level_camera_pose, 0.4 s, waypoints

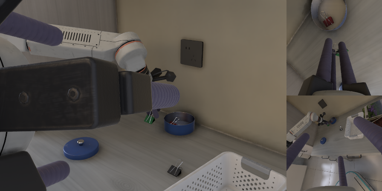R -48 88 211, 34 36 87, 94 -16 -30, 116. L 22 400 848, 28 92 29, 29 20 -93, 20. Camera 487, -1 37 93, 100 4 0
R488522303534536587594484470116 L506600462528592529529520407020

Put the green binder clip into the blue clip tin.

L523600467530591529529520406000
